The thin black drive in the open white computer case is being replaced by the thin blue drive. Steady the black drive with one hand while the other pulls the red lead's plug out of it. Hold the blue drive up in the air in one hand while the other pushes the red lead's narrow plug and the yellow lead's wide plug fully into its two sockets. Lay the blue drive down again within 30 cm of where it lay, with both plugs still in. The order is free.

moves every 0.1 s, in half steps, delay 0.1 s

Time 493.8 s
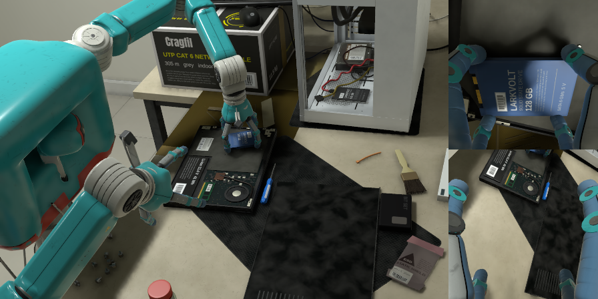C536 R454666445517565574585529455126t500427623i572500623m500572623r428500623e392667372 L486728563502600501433502426098t500556624i555500623m500444623r445500624e456642620

L498506502t500490500i481501500m501519500
L498496500
L498496502
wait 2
Lm501519499r518501499
L500498500m501519499r518501499
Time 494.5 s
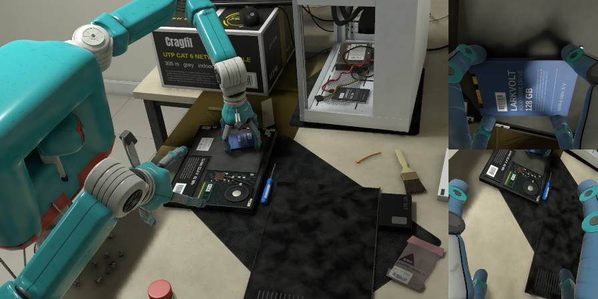C536 R454666445517565574585529455126t500427623i572500623m500572623r428500623e392667372 L486729563502600501433502426098t500556624i555500623m500445623r446500624e457642620

Lt500491500i482501500m501517500r516501500
Lt500496500i492500500m501508500r507500500
Lt500501500i501500500m500499500r499500500
Lt500502500i502500500m500498500r498500500
Lt500503500i503500500m500497500r497500500
Lt500504500i503500500m500497500r497500500
Lt500508500i508500500m500492500r492500500
Lm500494500
Lt500506499i505500500r495500500
